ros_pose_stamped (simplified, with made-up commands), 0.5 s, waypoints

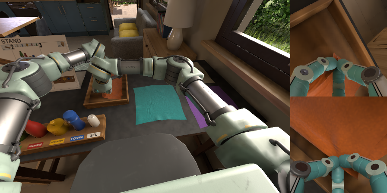R 566 147 46, 43 26 -86, -90 13 -41, 0, tips 0 -7 145, 8 3 145, -8 3 145. L 766 145 46, 55 6 -83, 84 -5 55, 0, tips 0 5 148, 9 -6 149, -6 -3 148. Base. Head -10 48. Camera 105 -13 471, 65 -12 -75, -17 -98 0
right_pose: {position: {x: 0.5656, y: 0.1473, z: 0.0458}, orientation: {x: -0.657, y: 0.707, z: -0.054, w: 0.257}}
right_gripper: {position: 0.0000}
right_thumb: {thumb_x: 0.0000, thumb_y: -0.0067, thumb_z: 0.1449}
right_index: {index_x: 0.0076, index_y: 0.0029, index_z: 0.1450}
right_middle: {middle_x: -0.0085, middle_y: 0.0035, middle_z: 0.1448}
left_pose: {position: {x: 0.7658, y: 0.1453, z: 0.0459}, orientation: {x: 0.688, y: 0.665, z: 0.227, w: 0.179}}
left_gripper: {position: 0.0000}
left_thumb: {thumb_x: 0.0000, thumb_y: 0.0052, thumb_z: 0.1479}
left_index: {index_x: 0.0090, index_y: -0.0061, index_z: 0.1490}
left_middle: {middle_x: -0.0061, middle_y: -0.0035, middle_z: 0.1479}
base: {forward: 0.0000, left: 0.0000, turn_left: 0.000}
head: {pan: -0.175, tilt: 0.839}

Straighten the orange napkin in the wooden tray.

right_pose: {position: {x: 0.5653, y: 0.1583, z: 0.0387}, orientation: {x: -0.654, y: 0.707, z: -0.049, w: 0.263}}
right_thumb: {thumb_x: 0.0000, thumb_y: -0.0012, thumb_z: 0.1420}
right_index: {index_x: -0.0014, index_y: -0.0008, index_z: 0.1401}
right_middle: {middle_x: -0.0002, middle_y: -0.0002, middle_z: 0.1405}
left_pose: {position: {x: 0.7665, y: 0.1569, z: 0.0391}, orientation: {x: 0.692, y: 0.663, z: 0.234, w: 0.165}}
left_gripper: {position: 0.0008}
left_thumb: {thumb_x: 0.0000, thumb_y: -0.0066, thumb_z: 0.1414}
left_index: {index_x: -0.0078, index_y: 0.0043, index_z: 0.1388}
left_middle: {middle_x: 0.0074, middle_y: 0.0042, middle_z: 0.1389}
base: {forward: 0.0000, left: 0.0001, turn_left: 0.000}
head: {pan: -0.176, tilt: 0.839}
